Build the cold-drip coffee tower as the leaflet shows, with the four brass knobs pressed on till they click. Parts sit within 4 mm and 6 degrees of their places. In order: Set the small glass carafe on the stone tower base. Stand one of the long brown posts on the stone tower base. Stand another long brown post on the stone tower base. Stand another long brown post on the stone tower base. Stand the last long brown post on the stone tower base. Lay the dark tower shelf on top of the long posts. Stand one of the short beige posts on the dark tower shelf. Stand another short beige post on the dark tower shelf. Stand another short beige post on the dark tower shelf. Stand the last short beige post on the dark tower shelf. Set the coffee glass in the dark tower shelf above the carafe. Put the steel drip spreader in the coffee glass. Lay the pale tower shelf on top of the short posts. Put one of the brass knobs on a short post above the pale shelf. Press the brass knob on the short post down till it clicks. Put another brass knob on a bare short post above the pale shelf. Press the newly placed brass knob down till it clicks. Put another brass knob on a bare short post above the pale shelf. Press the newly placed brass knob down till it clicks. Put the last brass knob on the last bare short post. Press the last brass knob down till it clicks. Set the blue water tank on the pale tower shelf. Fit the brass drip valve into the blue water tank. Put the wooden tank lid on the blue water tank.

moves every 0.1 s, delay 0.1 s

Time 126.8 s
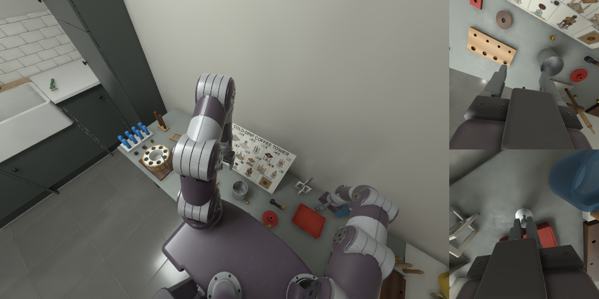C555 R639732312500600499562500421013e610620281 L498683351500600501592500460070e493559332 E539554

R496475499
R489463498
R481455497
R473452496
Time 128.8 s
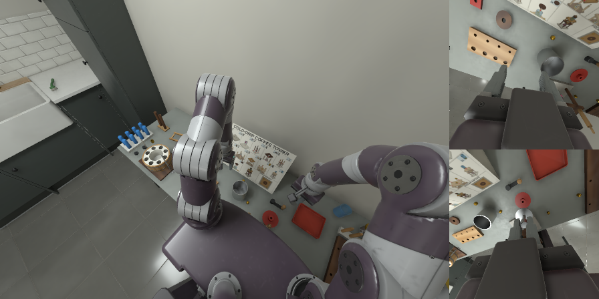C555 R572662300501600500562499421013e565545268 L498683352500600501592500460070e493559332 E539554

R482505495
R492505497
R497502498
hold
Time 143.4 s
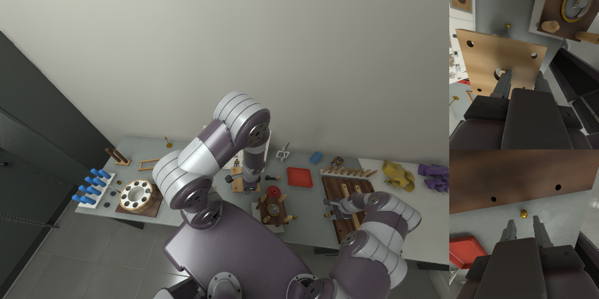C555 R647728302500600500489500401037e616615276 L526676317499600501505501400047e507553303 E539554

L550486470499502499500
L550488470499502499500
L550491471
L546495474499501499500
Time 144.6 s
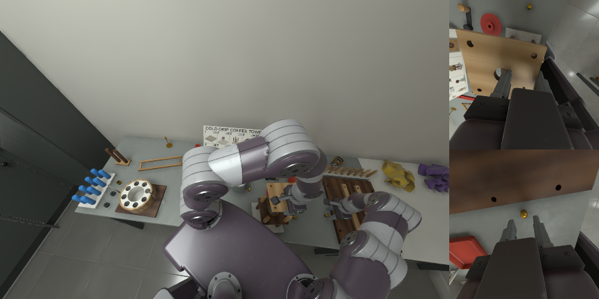C555 R646728302500600500489500401037e615615276 L564673296500600500501500400047e526558290 E539554

hold
L497499500
hold
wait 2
L493502492
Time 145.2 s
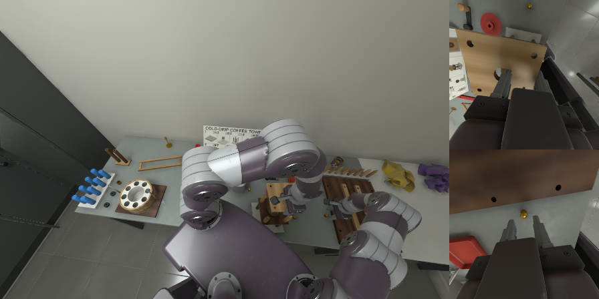C555 R646728302500600500489500401037e615615276 L563673296500600500501500400047e526558290 E539554

L487505484
L485505482
L487505485
L492508491
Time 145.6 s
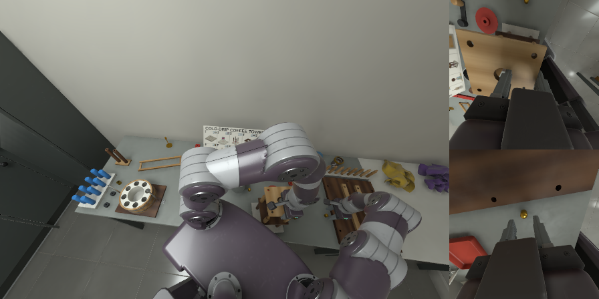C555 R646728302500600500489500401037e615615276 L560675291500600501501501400047e525558287 E539554

L497511497
L499511500
L499509501
L498510500
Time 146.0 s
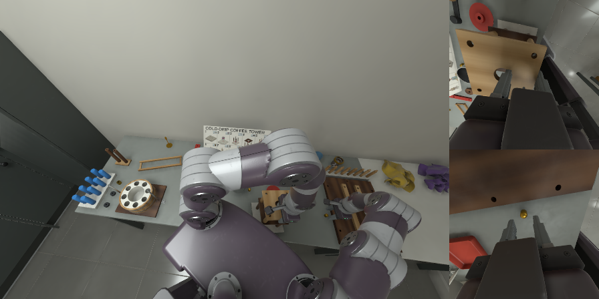C555 R646728302500600500489500401037e615615276 L558679289499600500501500400047e527560286 E539554

L498511500
L498510499
L499508500
L499504500
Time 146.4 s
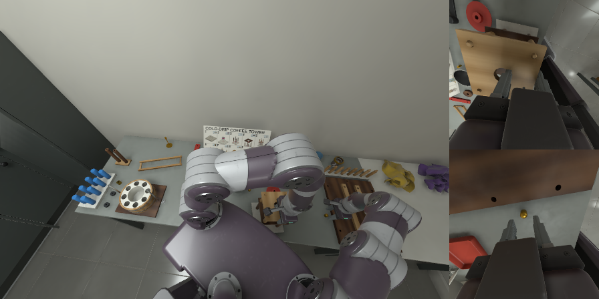C555 R646728302500600500489500401037e615615276 L558684289500600500501500400047e530564287 E539554

hold
hold
L498501500500500500522
hold
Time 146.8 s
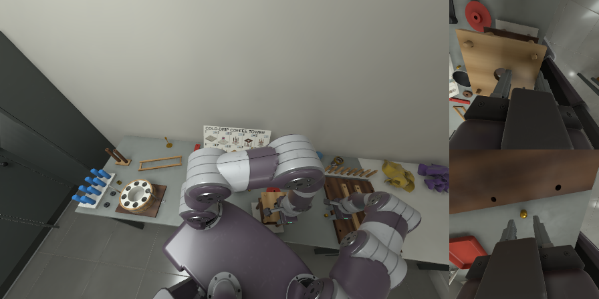C555 R646728302500600500489500401037e616616276 L559685289500600500501500400048e530564287 E539554

hold
hold
L499497500
L499488500
L498478501
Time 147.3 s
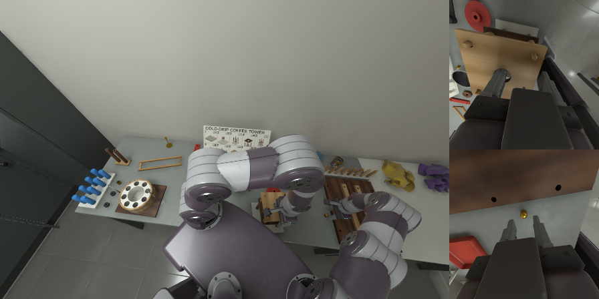C555 R646728302500600500489500401037e615615276 L558685289500600500501500400069e530564287 E539554

L496475505500500500497
L494477511500501500489
L490481522500502500500
L486484533500502500488
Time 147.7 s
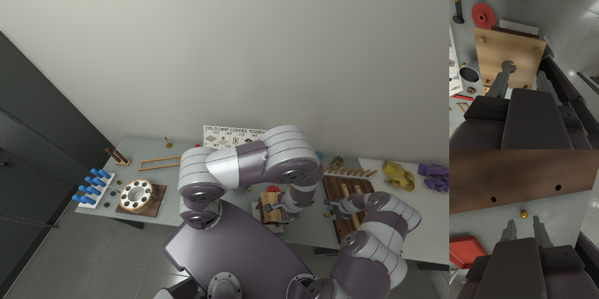C555 R646728302500600500489500401037e615615276 L558676291500600500501500400058e524558288 E539554

L482487542500503500500
L480490548500503500488
L479495550501503500500
L479501550501504500494
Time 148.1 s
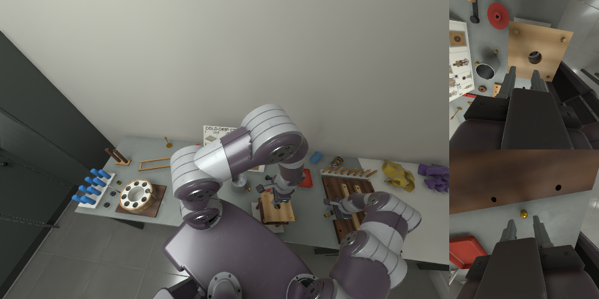C555 R646728302500600500489500401037e615615276 L551671307501600499497499400034e518554296 E539554

L479509549501504500500
L480518547501503501500
L483528541501503501500
L486537534
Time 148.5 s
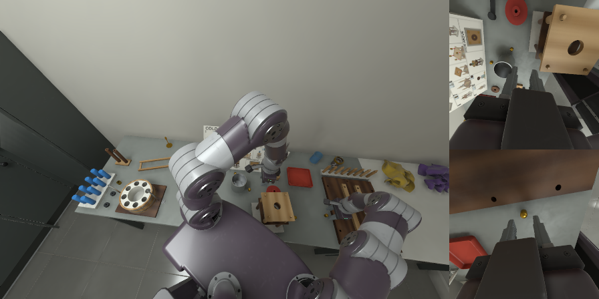C555 R647728302500600500489500401037e616615276 L543674327501600499492499400028e515556308 E539554

L489545525501502500500
L491550517
L494553510
L497554504
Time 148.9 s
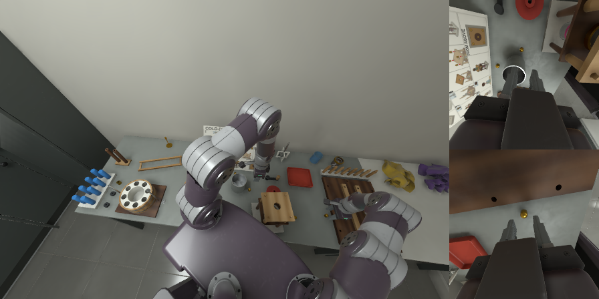C555 R646728302500600500489500401037e615615276 L539692338500600498489498401028e520570321 E539554

L498554501
L499553499
L499549499
L499543498
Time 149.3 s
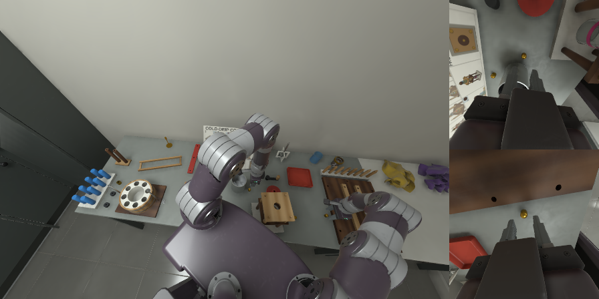C555 R646728302500600500489500401037e615615276 L539714340500600499489499401028e526589328 E539554

L499533498
L499523499
L499512499
hold
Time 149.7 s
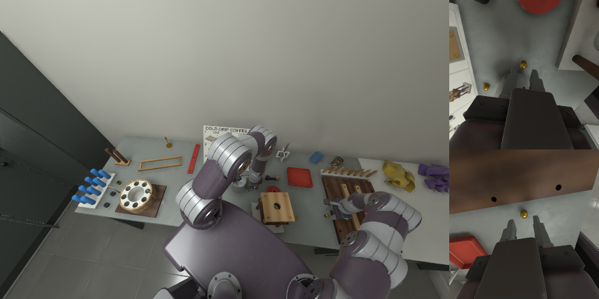C555 R646728302500600500489500401037e615615276 L539728339500600499489499401028e528603330 E539554

hold
hold
L501507500501500500500
L502515501
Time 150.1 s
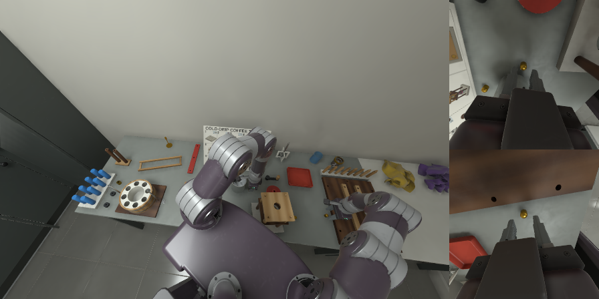C555 R646728302500600500489500401037e615615276 L539729339500600499489499401028e528604330 E539554

L501519500501500500500
L500519500
L499517499
L499512499
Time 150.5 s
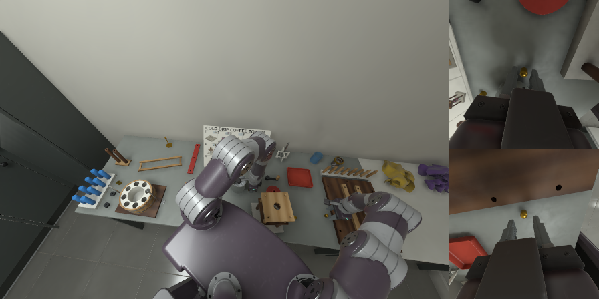C555 R646728302500600500489500401037e615615276 L539737340500600500489500401028e529611330 E539554

L499506500
hold
hold
L500499499500500499472
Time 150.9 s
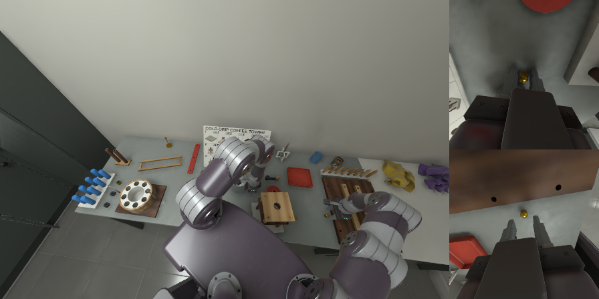C555 R646728302500600500489500401037e615615276 L539740340500600500489500401028e530615330 E539554

hold
hold
L499499500500500500500
L499497500
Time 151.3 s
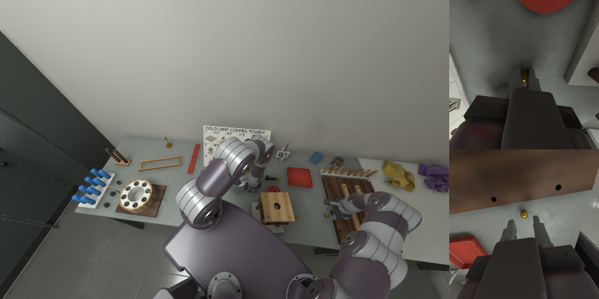C555 R646728302500600500489500401037e615615276 L540740339501600500489501401017e530615330 E539554

L499486500
L499474500
L499460500
L499451499
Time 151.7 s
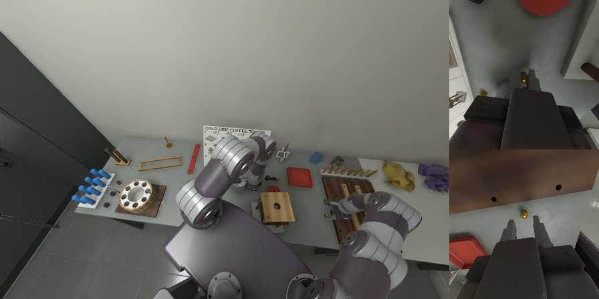C555 R646728302500600500489500401037e615615276 L539733340501600501489501401017e529609330 E539554

L499445499
L499444499
L499443499
L499444498
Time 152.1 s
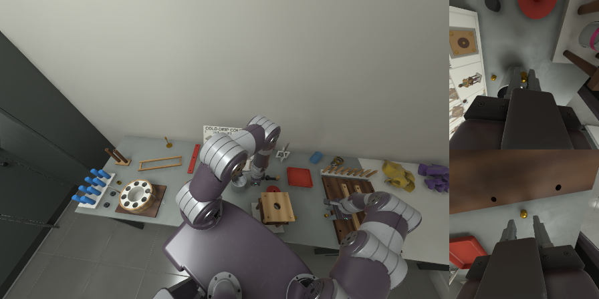C555 R646728302500600500489500401037e615615276 L539711340501600501489501401017e526589327 E539554

L500447494499501501500
L501450487499502501500
L502454476500503501500
L504456467500505500500
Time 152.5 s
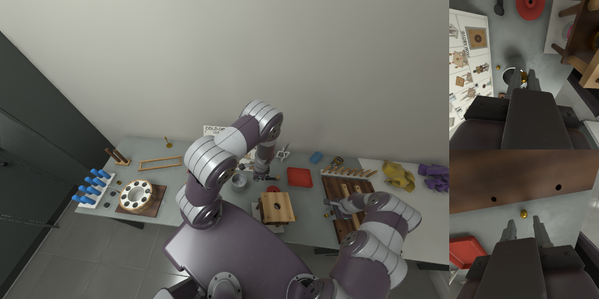C555 R646728302500600500489500401037e616615276 L540689336501600501487501401017e521570320 E539554

L505461458499506500500
L506466453499506500500
L507472450499507501500
L507477448499507500500
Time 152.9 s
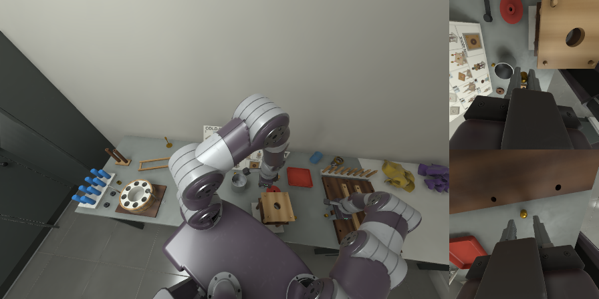C555 R646728302500600500489500401037e616615276 L542674319501600502479502402017e516556305 E539554

L507482445498508500500
L507486444498508500500e494492470
L507493448498507500500e498497474
L506500454499506500500e503501479
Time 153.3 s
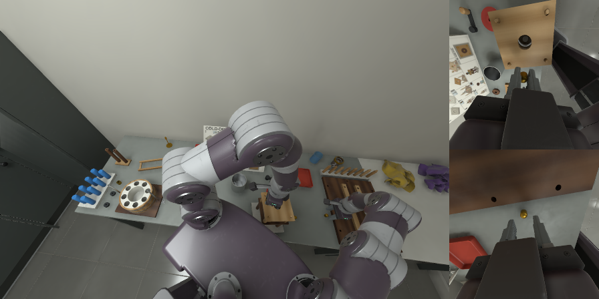C555 R646728302500600500489500401037e616615276 L546667298501600502469502405017e512549291 E539554

L504506467499505500500e508504486
Re499501500 L502509480e508507492
L500507490
hold
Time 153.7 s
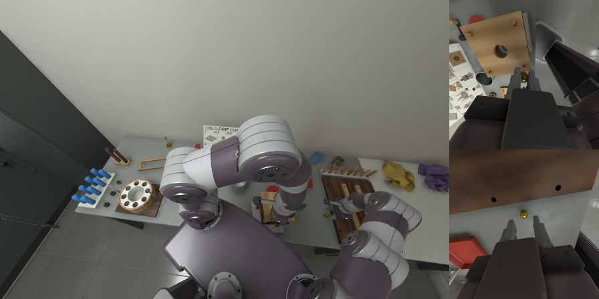C555 R646728303500600500489500401037e615615276 L548670286500600501464501407017e514551285 E539554

hold
hold
L498505500
L497510501
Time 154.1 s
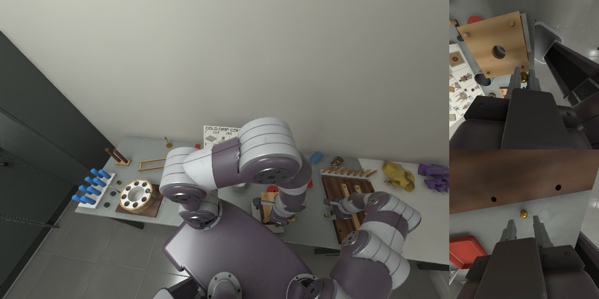C555 R647728302500600500489500401037e615616276 L548671285501600501464501407017e515552284 E539554

L497510502
L499508501
L498507500
L498507500
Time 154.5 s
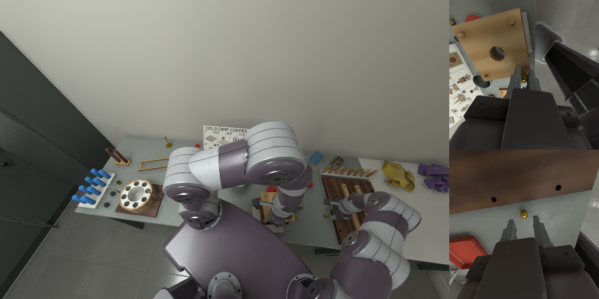C555 R646728302500600500489500401037e615616276 L547675286501600501464501407017e518554285 E539554

L499506500
L499506500
L498507499
L498508499
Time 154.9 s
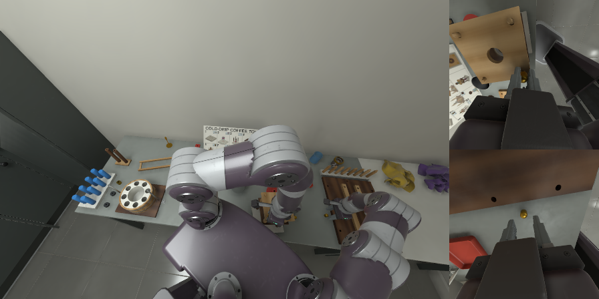C555 R646728302500600500489500401037e615616276 L547678286501600501464501407017e520556285 E539554

L499505500
hold
L498501500
hold
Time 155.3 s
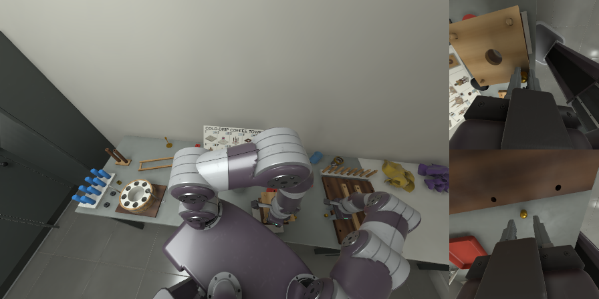C555 R646728302500600500489500401037e615616276 L547680286501600501464501407017e521558285 E539554

L498501500500500500512
hold
hold
hold
